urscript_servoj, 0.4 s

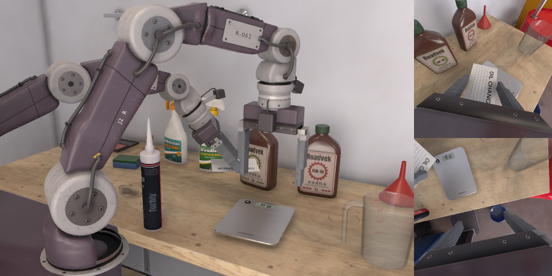R joints 34 20 83 0 77 -34, 379 -402 231, 0 0 -100, 0 -100 0, 110. L joints -35 53 51 15 38 -33, 577 -228 168, 41 -48 -78, -84 -54 -10, 76. Torso joints 695. Camera -381 -681 546, 83 47 -29, 49 -87 0
servoj([0.5909, 0.3534, 1.4481, -0.0014, 1.3404, -0.5903]) # right
rq_move(0) # right
servoj([-0.6142, 0.9334, 0.8981, 0.2595, 0.6625, -0.5736]) # left
rq_move(79) # left
set_torso([0.695])

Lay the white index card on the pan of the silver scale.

servoj([0.5896, 0.3541, 1.4470, -0.0009, 1.3410, -0.5891]) # right
servoj([-0.7814, 1.0638, 0.8286, -0.1173, 0.5441, 0.1004]) # left
rq_move(81) # left
